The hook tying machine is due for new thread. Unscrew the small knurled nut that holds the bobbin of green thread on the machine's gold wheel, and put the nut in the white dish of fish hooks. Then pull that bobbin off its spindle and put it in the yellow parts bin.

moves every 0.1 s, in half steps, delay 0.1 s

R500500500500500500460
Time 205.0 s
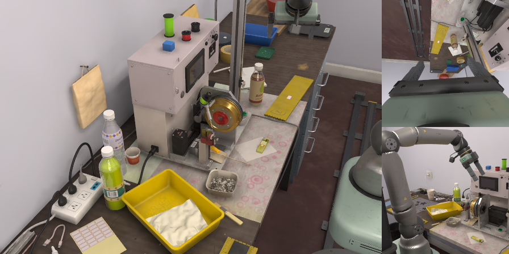C537 R575628537506585552401500512110e649577461

R491506496499504504460
R475514491501512510460
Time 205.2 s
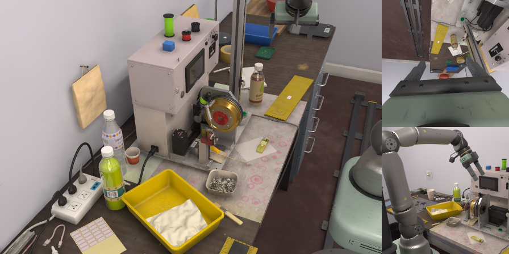C537 R575628537506585552401499513087e649577461

R463520487499532523460
R456524487497558544500
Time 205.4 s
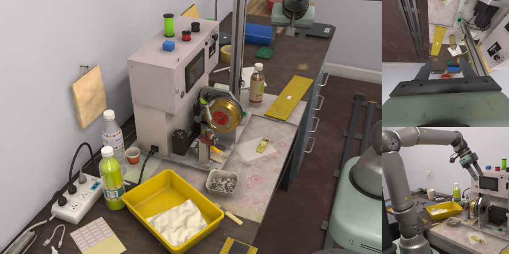C537 R571630536505586551402494520053e648576461

R456522487497572555500
R461522486494576556500
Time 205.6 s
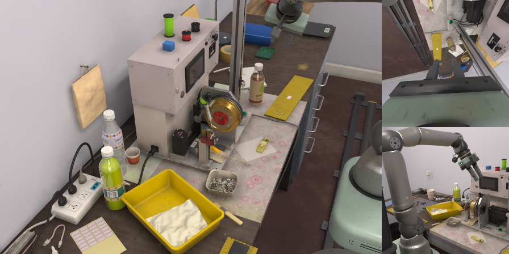C537 R566632534501587550413476543032e645576462

R463520487490578556500
R463520487487580556500
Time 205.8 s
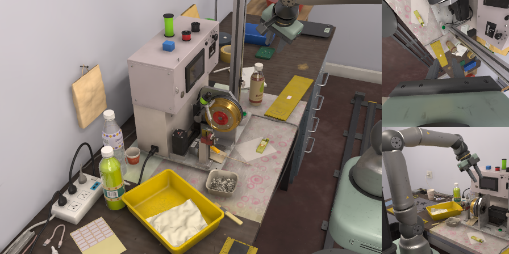C537 R562635533497588548436462567032e644576462

R461520486487580556500
R463520487486580553500
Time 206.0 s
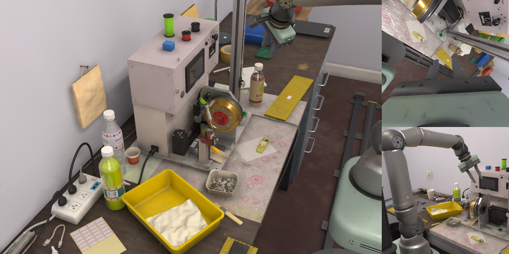C537 R558637532492589545469455584032e642576463

R462520489483580551500
R463520487479580551500
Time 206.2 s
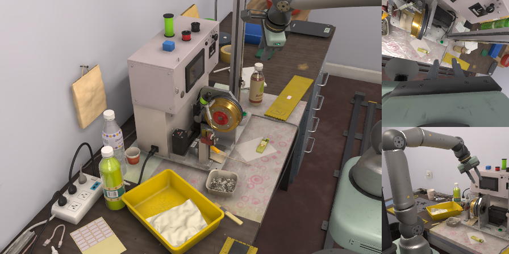C537 R553639530487589543504457590032e641576463

R463520487477580549500
R464522489477580549500
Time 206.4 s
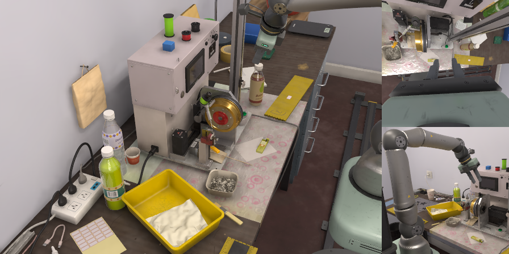C537 R549641529483590540539469587032e639576464

R462522489474580547500
R463520490472580546500
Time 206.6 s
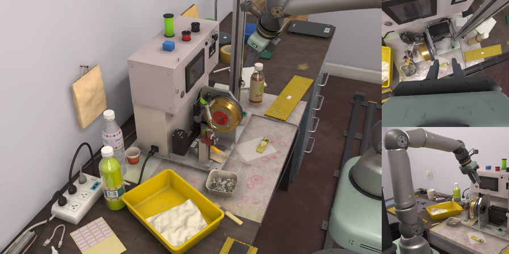C537 R545644528478590538568486572032e638576465

R463522490470580545500
R464524489467580543500
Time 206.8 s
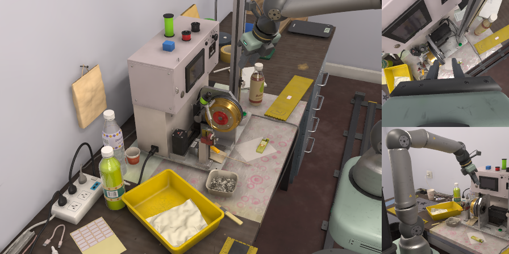C537 R541646527474590535587506549032e636576466

R465522491465580542500
R464524493464580541500
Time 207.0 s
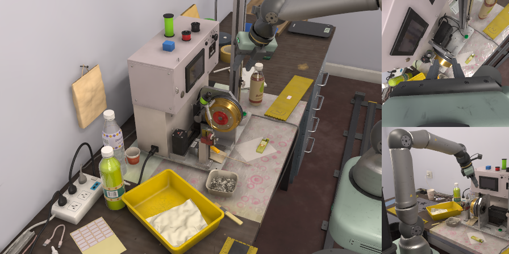C537 R537649525470590532595526518032e634576467

R465526491462580540500
R467526492460578538500
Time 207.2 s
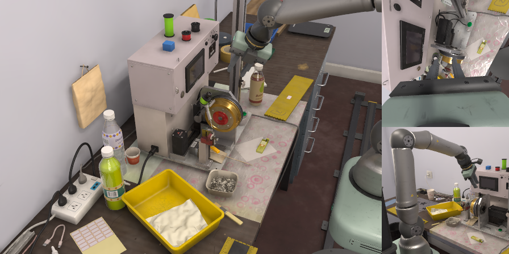C537 R533652525465589530590540485032e632576468

R467526495457578536500
R467528495455578535500
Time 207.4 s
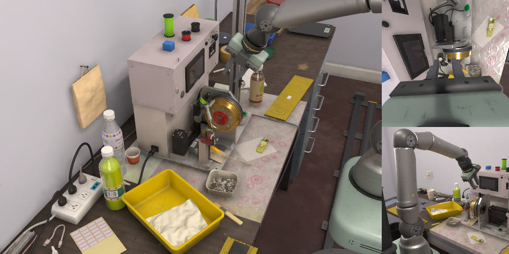C537 R529655524461588527575547453032e630576470

R463536497457572532500
R461544501462560528500
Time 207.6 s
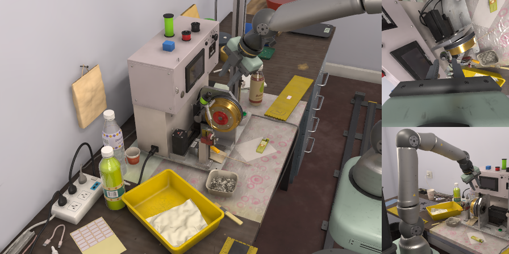C537 R526658523457587524550545426032e628576472

R465544506475540517500
R477536506488516507500
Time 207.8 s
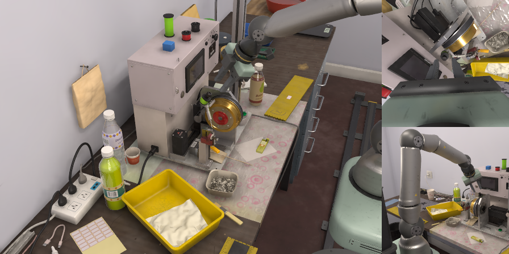C537 R521663524454586521530538412032e624577475

R488522504
R495512504
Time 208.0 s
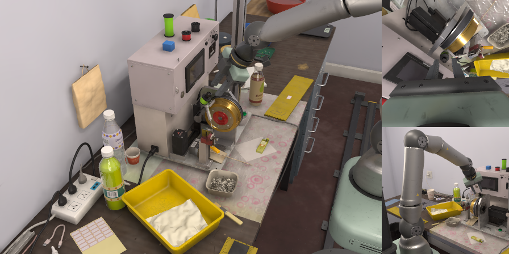C537 R519667524453586521526536410032e621577477

R497504501
hold
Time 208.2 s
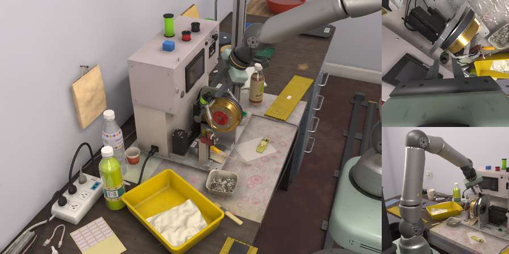C537 R519668525453586521526536410032e620578478

hold
R499500502500500500494
R489506502
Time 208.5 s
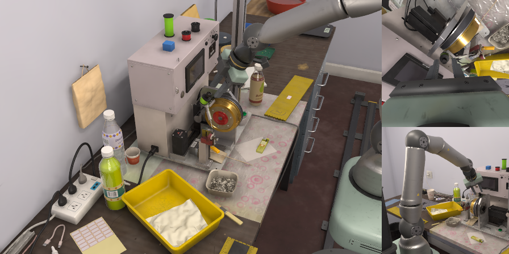C537 R519667525453586521527536411032e620578478

R481512504
R478518505
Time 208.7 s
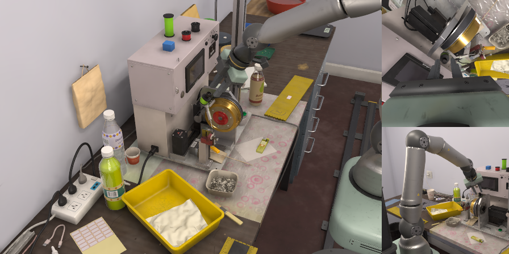C537 R518668525453586521527536411026e619578479

R482520505
R485520505
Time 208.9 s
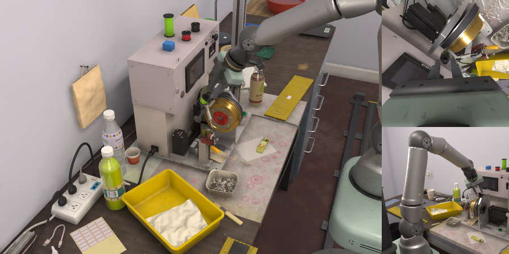C537 R515670525453586521527536410026e616579481

R491516503
R494508501
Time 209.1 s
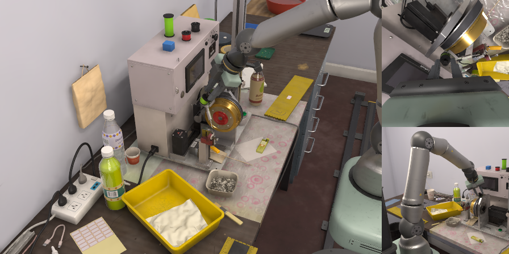C537 R513672526453586521527536410026e614579482

hold
R500500500
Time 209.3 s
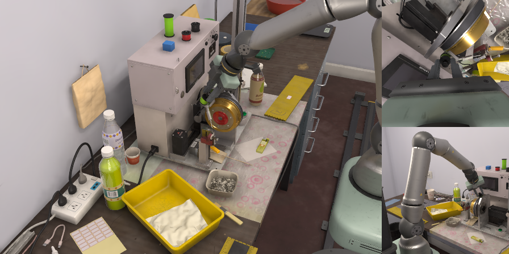C537 R513673526453586521527536410026e613580483

hold
R500500500500500500474
hold
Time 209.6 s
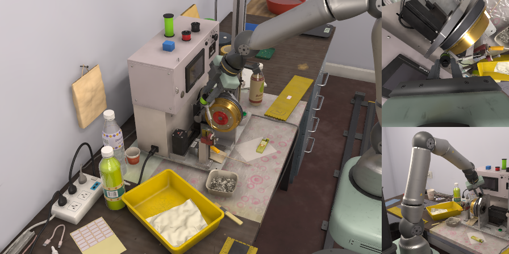C537 R513673526453586521527536410026e613580483

hold
hold
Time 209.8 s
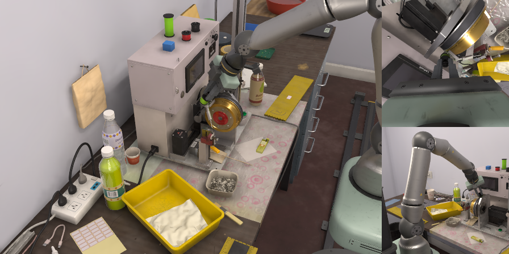C537 R513673526453586521526536410014e613580483

R500500500503498499500
R500500500511480495500
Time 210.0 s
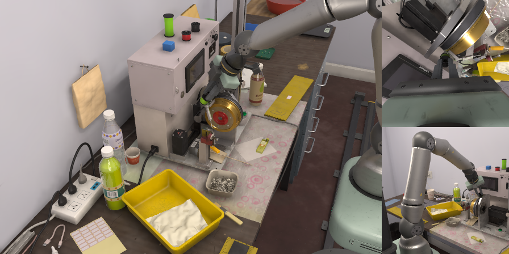C537 R513673526453586521527536411014e613580483

R500500500521460490500
R500500500533440486500
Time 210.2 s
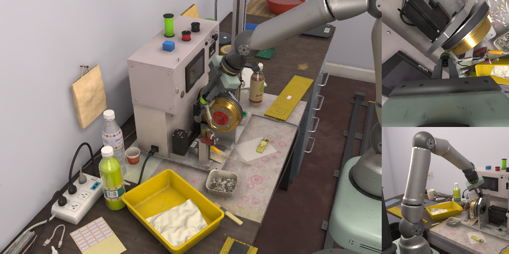C537 R513673526453586521537540416014e613580483

R500500500541424482500
R500500500548414479500
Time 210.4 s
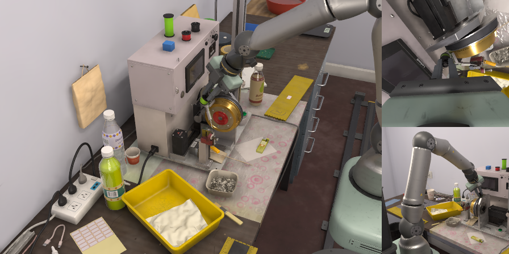C537 R513673526453586521559548435014e614580483

R500500500550408478500e508502517
R500500500550406478500
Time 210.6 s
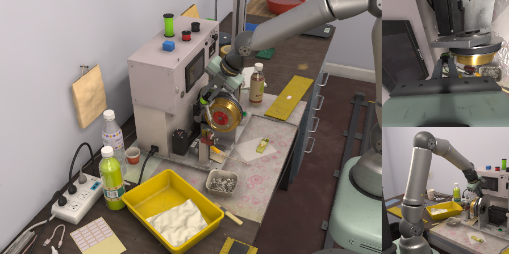C537 R513673526453586521580551468014e614580484

R500500500549406477500
R500500500551408476500
